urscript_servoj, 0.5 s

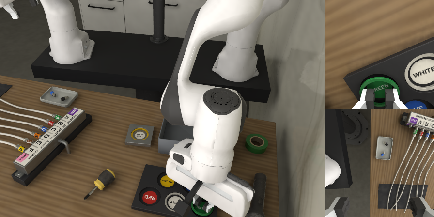R joints -32 -55 32 155 36 79 72, 366 -295 1086, 2 16 -99, 100 -4 1, 80. L joints 14 40 -5 105 7 26 -26, 729 265 805, 16 -2 -99, -48 -87 -6, 13. Camera 1116 232 1423, -75 -12 -65, -17 99 1
servoj([-0.5587, -0.9627, 0.5656, 2.7122, 0.6278, 1.3724, 1.2534]) # right
rq_move(0) # right
servoj([0.2366, 0.7036, -0.0956, 1.8251, 0.1263, 0.4550, -0.4482]) # left
rq_move(212) # left

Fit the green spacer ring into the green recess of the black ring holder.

servoj([0.2627, 0.7481, -0.1320, 1.7186, 0.1422, 0.6464, -0.4522]) # left
rq_move(204) # left
